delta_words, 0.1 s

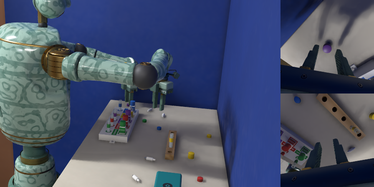R 108 557 1531, -1 100 1, 73 1 -68, 28. L -29 702 1992, 0 100 0, 45 0 -89, 39. Base. Camera 731, 2 31 95, 100 -5 0

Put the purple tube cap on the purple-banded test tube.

R right 0 L down 11 B500500500
